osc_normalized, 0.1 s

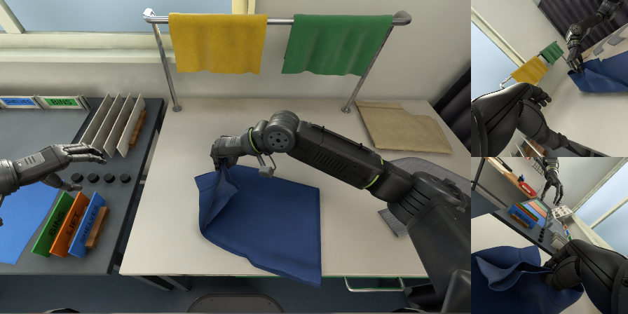R 452 46 922, 4 23 -97, 20 95 23, 1, tips 13 30 105, 19 44 106, 1 43 107, -11 38 102, -23 40 92. L 384 327 991, 30 -30 -91, -65 63 -42, 64, tips 12 -1 105, 18 -78 105, 3 -78 105, -10 -78 102, -23 -77 91. Base. Head 0 53. Camera 129 8 1392, 60 -1 -80, 0 -100 1

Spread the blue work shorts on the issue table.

[-0.002, -0.003, 0.001, 0.000, 0.000, 0.000, 1.00, 0.000, 0.000, 0.000, 0.000, 0.000, 0.000, 0.000, 0.000, 0.000, 0.000, 0.000, 0.000, 0.000, 0.000, 0.000, -0.002, -0.003, 0.002, 0.000, 0.000, 0.000, -0.57, 0.000, 0.000, 0.000, 0.000, 0.000, 0.000, 0.000, 0.000, 0.000, 0.000, 0.000, 0.000, 0.000, 0.000, 0.000, -0.029, -0.164, 0.000, 0.000, 0.000]
